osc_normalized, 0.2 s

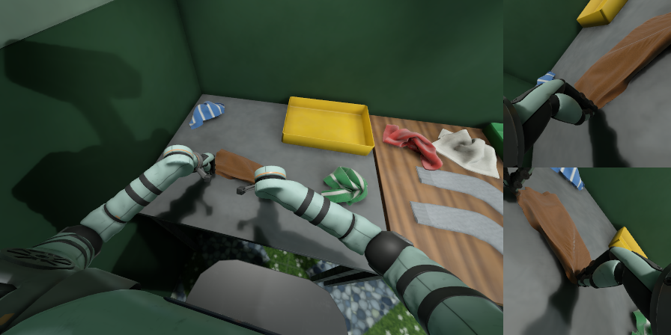R 444 68 823, 0 0 -100, 99 14 0, 0, tips 12 35 105, 18 41 105, 3 38 105. L 459 277 815, 0 0 -100, -100 7 0, 0, tips 11 -39 102, 20 -41 105, 3 -42 106. Base. Head 14 49. Camera 121 21 1381, 56 16 -81, 25 -97 -2

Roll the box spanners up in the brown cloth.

[0.000, 0.000, 0.000, 0.000, 0.000, 0.000, 1.00, 0.000, 0.000, 0.000, 0.000, 0.000, 0.000, 0.000, 0.000, 0.000, 0.060, -0.031, -0.031, 0.000, 0.000, 0.000, 1.00, 0.000, 0.000, 0.000, 0.000, 0.000, 0.000, 0.000, 0.000, 0.000, 0.000, 0.000, 0.000, 0.000, 0.000]
